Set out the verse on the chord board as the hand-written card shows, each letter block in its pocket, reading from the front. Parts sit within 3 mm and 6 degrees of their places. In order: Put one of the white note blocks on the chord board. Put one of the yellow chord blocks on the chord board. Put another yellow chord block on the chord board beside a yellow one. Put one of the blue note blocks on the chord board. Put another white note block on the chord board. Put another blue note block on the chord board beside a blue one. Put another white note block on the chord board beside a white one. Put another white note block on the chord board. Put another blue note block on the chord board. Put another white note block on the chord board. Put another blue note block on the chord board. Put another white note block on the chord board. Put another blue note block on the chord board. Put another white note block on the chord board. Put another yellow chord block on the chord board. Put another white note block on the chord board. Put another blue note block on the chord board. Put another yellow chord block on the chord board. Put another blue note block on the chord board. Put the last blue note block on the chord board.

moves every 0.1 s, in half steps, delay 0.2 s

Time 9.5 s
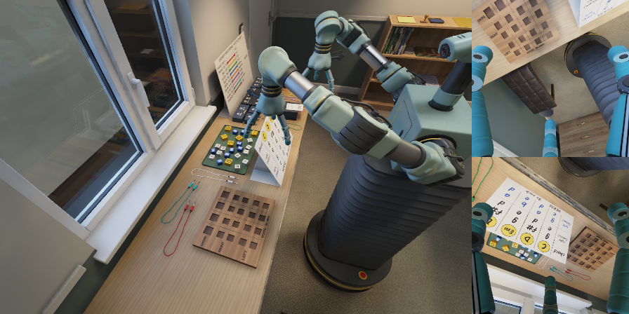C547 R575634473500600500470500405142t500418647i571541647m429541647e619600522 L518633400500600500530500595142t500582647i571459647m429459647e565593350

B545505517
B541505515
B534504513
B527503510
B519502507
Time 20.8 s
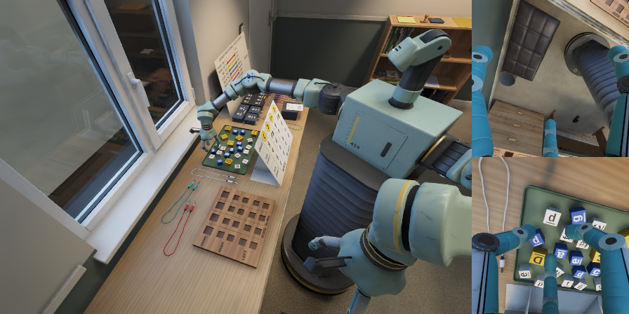C547 R449731484496600502557500582043t500470647i525515647m475515646e513637493 L544621279500600500441500581142t500582647i571459647m429459647e613582285

hold
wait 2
R504496499
R506494499
R508492499
hold
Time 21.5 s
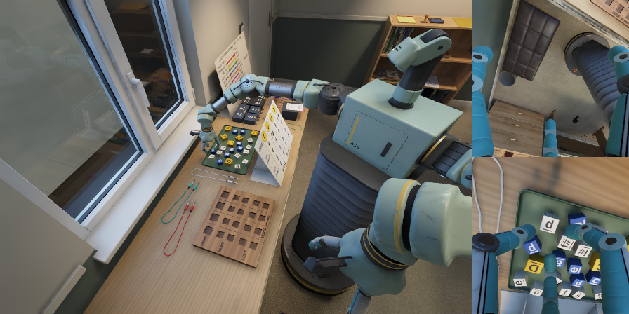C547 R448735485495600502556501583043t500470647i525515647m475515646e512640491 L544621279500600500441500581142t500582647i571459647m429459647e613582285

hold
hold
R504498499t500501500i499499500
R504508499t500503499i497498499m503498499
R504524501t500507498i492495497m508496498
R504544501t500502499i497499499m502499499
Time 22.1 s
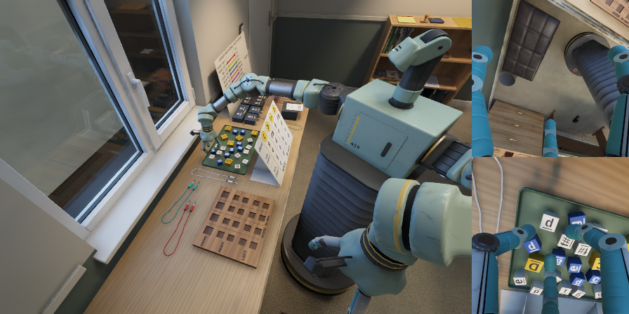C547 R448734485495600502556501583043t500470647i525515647m475515646e512639492 L544621279500600500441500581142t500582647i571459647m429459647e613582285

R504558501t500499501i502501501m499501501
R506564501t500497501
R506560501
R504548499
R504536499
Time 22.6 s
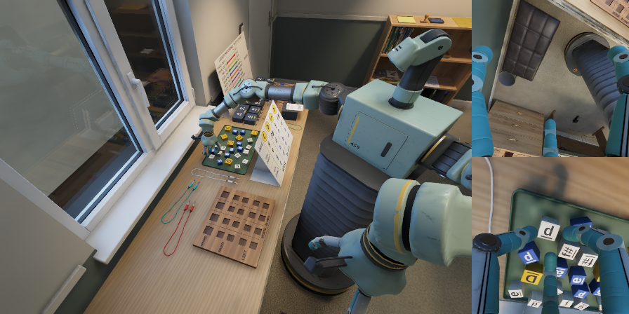C547 R449744486496600502556501583038t500473646i523513646m477514646e510646487 L544621279500600500441500581142t500582647i571459647m429459647e612582285

R504518499
hold
hold
hold
hold
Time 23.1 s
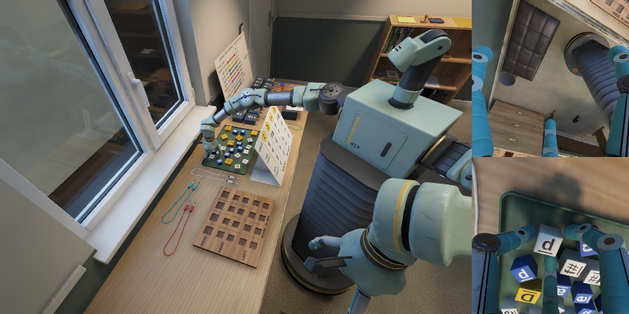C547 R449752486496600502556501583039t500472646i524514647m476514647e509652483 L544621279500600500441500581142t500582647i571459647m429459647e613582285

hold
R502494498
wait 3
R506496499t500504500i496498500m503498500
Rt500505500i495497500m504497500
R508498501m504497500
R506498499t500500501i499500500m504497500
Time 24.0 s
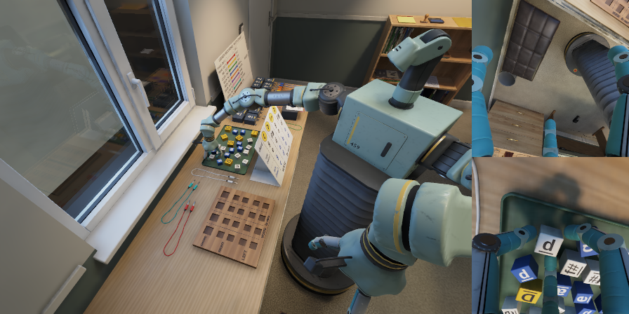C547 R448752486495600502556501583038t500473646i524514647m477514647e509652483 L544621279500600500441500581142t500582647i571459647m429459647e613582285

Rt500503499i495498498m504498498
R504496499t500506497i492496496m507497497
R502478500t500507497i492495496
R504458497
R510436487t500505498i493495497
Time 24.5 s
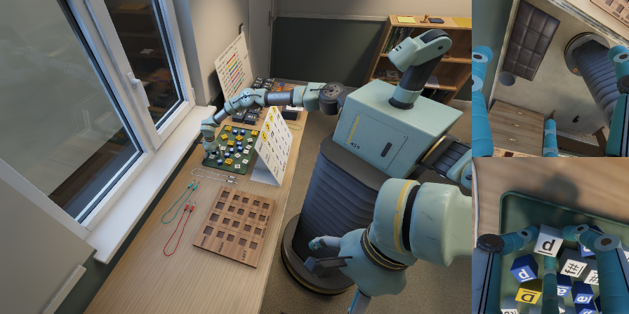C547 R449752486495600502556501583032t500476647i521512647m480511646e510652483 L544621279500600500441500581142t500582647i571459647m429459647e613582285

R524428467
R546438433498498500500
R566458403
R581478378e504470514
R585490368e493476493
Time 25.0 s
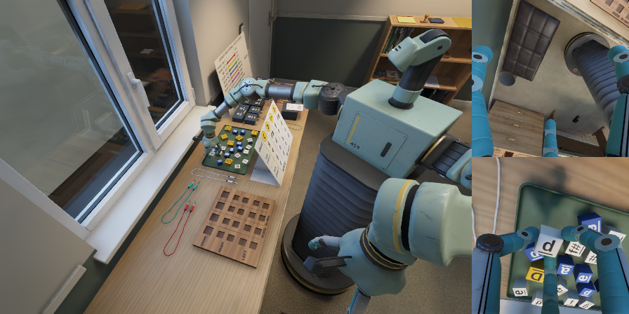C547 R451742481495600502556501583032t500476646i521512646m480512646e512642491 L544621279500600500441500581142t500582647i571459647m429459647e613582285

R587496365e485488480
R587496367500498500500e477496467
R589498367
R589496367
R587496367
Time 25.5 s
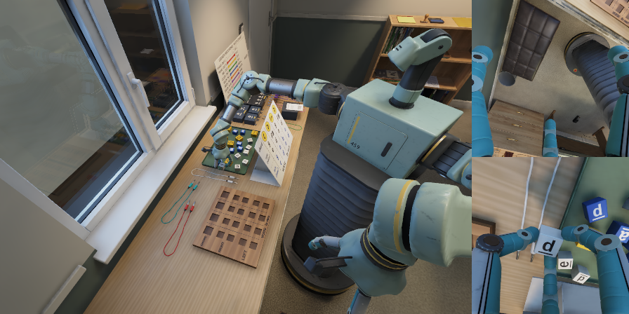C547 R468739453495600502555501584032t500476646i521512646m480512646e512637491 L544621278500600500441500581142t500582647i571459647m429459647e612581285

R586496370
R584498374
R581500380500498498500e464516410
R571502394e468514411
R559506414e475516419
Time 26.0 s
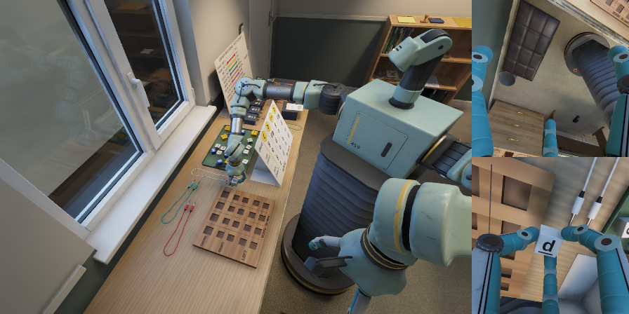C547 R486739425495600502554501584032t500476646i521512646m480512646e505639479 L544621279500600500441500581142t500582647i571459647m429459647e612582285

R541514440498500500500e484518438
R526522464e492524457
R514518484
hold
hold
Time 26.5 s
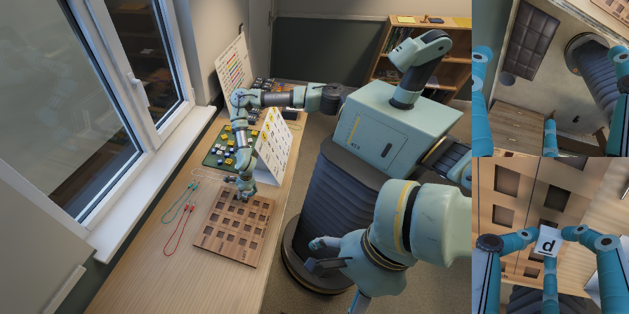C547 R497742407495600501553501585032t500476646i521512646m480512646e500642464 L544621278500600500441500581142t500582647i571459647m429459647e612582285

hold
hold
R502498500i494494497m506498497
hold
R502500502
R500500502
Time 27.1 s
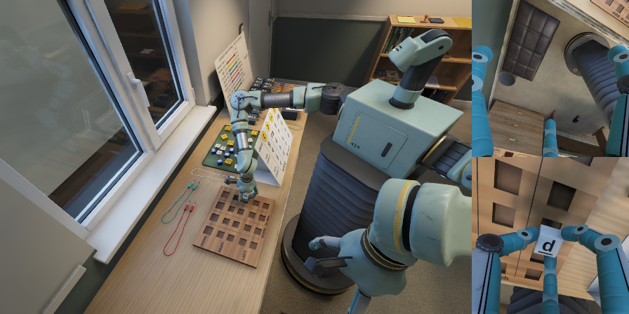C547 R498743406495600501553502585032t500476646i521512646m480512646e500643463 L544621278500600500441500581142t500582647i571459647m429459647e613581285

hold
R502498500
hold
Ri492496497
R502498500
R502504502503502504500
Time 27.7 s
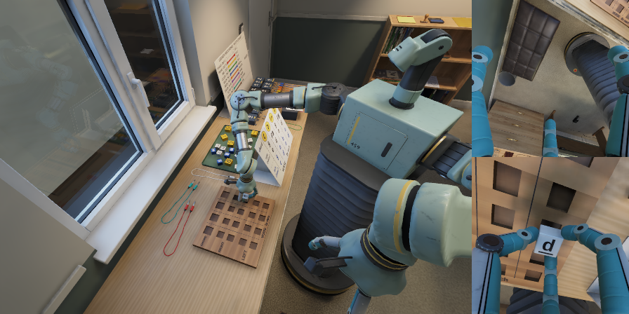C547 R498744406495600501553502585032t500476646i522511646m481512646e500643463 L544621278500600500441500581142t500582647i571459647m429459647e613581285

R502510502504504503500
R502514502504504503500m505497498
R502514502
R502512502
R502510500
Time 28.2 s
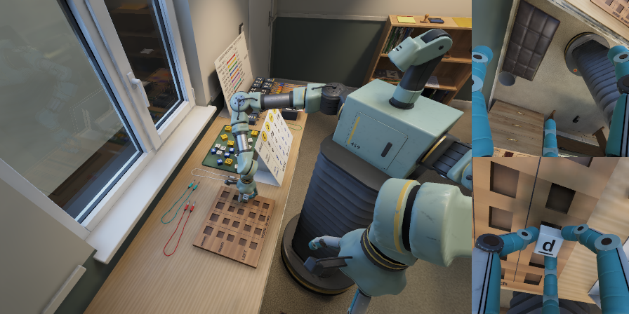C547 R498746407494600503555501584032t500476646i522512646m480512646e500645462 L544621278500600500441500581142t500582647i571459647m429459647e613581285

R502506500
R502504500
Rm504498499
hold
hold
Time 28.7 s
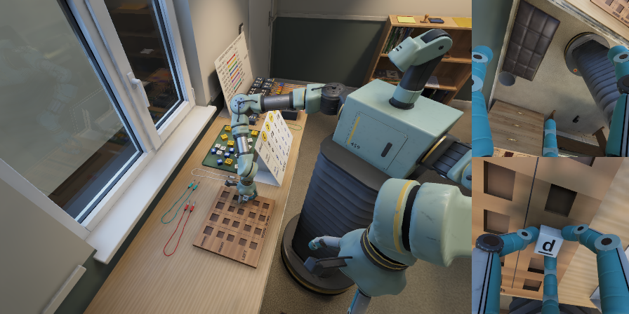C547 R497748407494600503555501583032t500476646i522512646m480512646e500646461 L544621278500600500441500581142t500582647i571459647m429459647e613581285

hold
hold
R504496501
hold
hold
hold
